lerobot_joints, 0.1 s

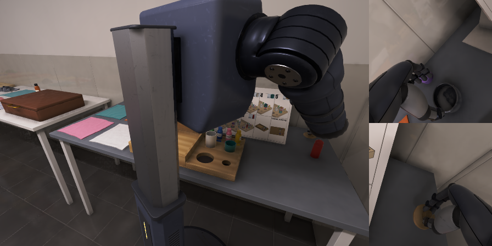R joints 48 6 -40 48 13 -51 31, 729 -120 84, 6 0 -100, 100 0 6, 9, tips 15 33 125, 25 56 126, 7 58 125, -10 42 56, -22 42 51. L joints -17 38 26 103 41 -62 2, 420 519 108, 1 0 -100, -97 -23 -1, 72, tips 15 -3 124, 21 -90 125, 4 -91 126, -13 -91 122, -27 -91 109. Torso joints 812. Base. Camera -282 -368 534, 54 72 -43, 80 -61 -2
{"right_j1.pos": 48.2, "right_j2.pos": 6.4, "right_j3.pos": -39.5, "right_j4.pos": 48.3, "right_j5.pos": 12.8, "right_j6.pos": -51.1, "right_j7.pos": 30.6, "right_grip.pos": 9, "right_thumb_x.pos": 14.7, "right_thumb_y.pos": 33.4, "right_thumb_z.pos": 124.5, "right_index_x.pos": 24.9, "right_index_y.pos": 56.1, "right_index_z.pos": 126.1, "right_middle_x.pos": 6.6, "right_middle_y.pos": 58.3, "right_middle_z.pos": 125.1, "right_ring_x.pos": -9.9, "right_ring_y.pos": 42.1, "right_ring_z.pos": 55.9, "right_little_x.pos": -22.0, "right_little_y.pos": 41.5, "right_little_z.pos": 51.0, "left_j1.pos": -17.0, "left_j2.pos": 38.4, "left_j3.pos": 25.7, "left_j4.pos": 103.1, "left_j5.pos": 40.8, "left_j6.pos": -62.1, "left_j7.pos": 2.2, "left_grip.pos": 75, "left_thumb_x.pos": 15.4, "left_thumb_y.pos": -3.4, "left_thumb_z.pos": 124.4, "left_index_x.pos": 20.7, "left_index_y.pos": -90.0, "left_index_z.pos": 125.4, "left_middle_x.pos": 3.6, "left_middle_y.pos": -90.7, "left_middle_z.pos": 125.8, "left_ring_x.pos": -12.7, "left_ring_y.pos": -90.9, "left_ring_z.pos": 121.6, "left_little_x.pos": -27.0, "left_little_y.pos": -90.7, "left_little_z.pos": 108.6, "t1.pos": 812.4, "forward.pos": 0.0, "left.pos": 0.0, "turn_left.pos": 0.0}

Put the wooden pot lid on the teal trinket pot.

{"right_j1.pos": 48.4, "right_j2.pos": 8.5, "right_j3.pos": -39.7, "right_j4.pos": 56.5, "right_j5.pos": 14.1, "right_j6.pos": -57.9, "right_j7.pos": 30.9, "right_grip.pos": 0, "right_thumb_x.pos": 17.7, "right_thumb_y.pos": 47.4, "right_thumb_z.pos": 120.5, "right_index_x.pos": 22.0, "right_index_y.pos": 47.1, "right_index_z.pos": 123.1, "right_middle_x.pos": 6.2, "right_middle_y.pos": 52.4, "right_middle_z.pos": 122.4, "right_ring_x.pos": -10.0, "right_ring_y.pos": 42.2, "right_ring_z.pos": 55.7, "right_little_x.pos": -21.4, "right_little_y.pos": 40.9, "right_little_z.pos": 51.7, "left_j1.pos": -17.1, "left_j2.pos": 38.5, "left_j3.pos": 25.8, "left_j4.pos": 103.2, "left_j5.pos": 40.8, "left_j6.pos": -62.1, "left_j7.pos": 2.3, "left_grip.pos": 75, "left_thumb_x.pos": 15.4, "left_thumb_y.pos": -2.8, "left_thumb_z.pos": 124.4, "left_index_x.pos": 20.7, "left_index_y.pos": -90.0, "left_index_z.pos": 125.5, "left_middle_x.pos": 3.7, "left_middle_y.pos": -90.9, "left_middle_z.pos": 125.8, "left_ring_x.pos": -12.7, "left_ring_y.pos": -90.9, "left_ring_z.pos": 121.5, "left_little_x.pos": -27.3, "left_little_y.pos": -92.8, "left_little_z.pos": 108.5, "t1.pos": 812.2, "forward.pos": 0.1, "left.pos": 0.0, "turn_left.pos": 0.0}
